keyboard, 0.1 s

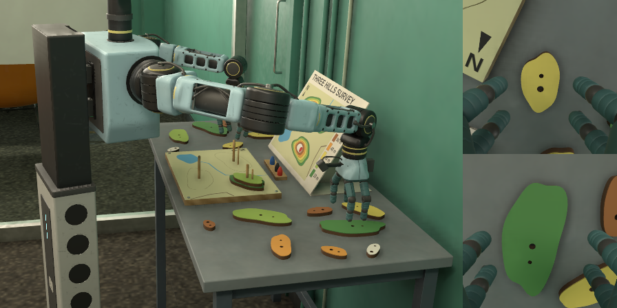R 306 640 1419, -1 100 1, -22 -1 97, 87, tips 19 -52 131, 19 51 131, -19 52 131, -19 -52 131. L 25 643 2014, 0 100 0, -70 0 72, 58, tips 19 38 131, 19 -37 131, -19 -38 131, -19 37 131. Base. Camera 1521, 1 34 94, 100 -3 0

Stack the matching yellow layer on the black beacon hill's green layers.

R> d1 f1 s1 e1
